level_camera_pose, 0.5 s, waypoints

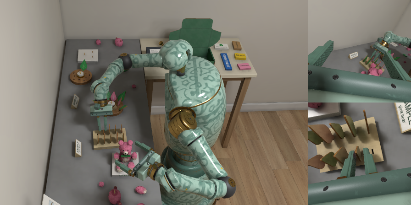R -179 1308 1156, 10 83 -54, -99 1 -17, 18. L -31 1072 821, -79 8 61, 61 -6 79, 110. Base. Camera 1363, 5 69 72, 100 -7 0
R455827539510583446401501483018 L492768455421508561561494579110 B500500500

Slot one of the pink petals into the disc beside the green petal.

R455827539510583446401501483000
